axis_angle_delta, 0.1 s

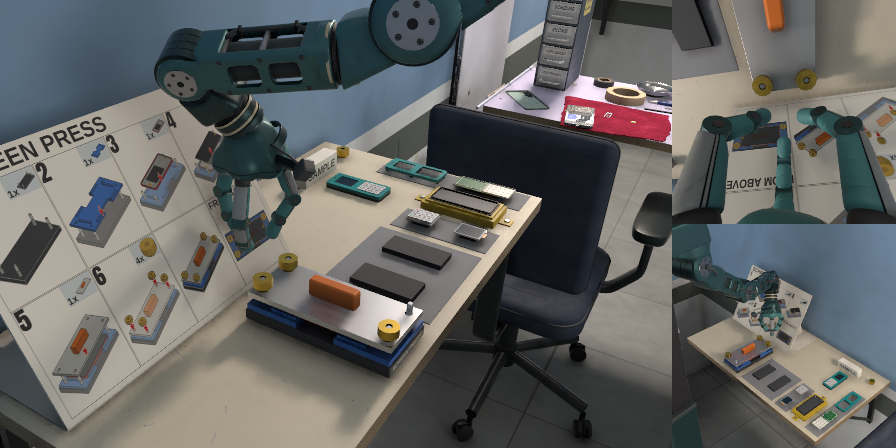R 528 76 940, 1 1 -100, 70 71 2, 37, tips 0 -26 152, 23 13 152, -23 13 152. Base. Camera 118 741 1392, 35 -80 -49, -91 -41 3

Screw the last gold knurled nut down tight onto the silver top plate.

position: -1.1 -1.1 -0.1; rotation: -0.02 0.00 1.00 26.7; gripper: 3.6; thumb: 0.0 0.0 0.0; index: 0.0 0.0 0.0; middle: 0.0 0.0 0.0
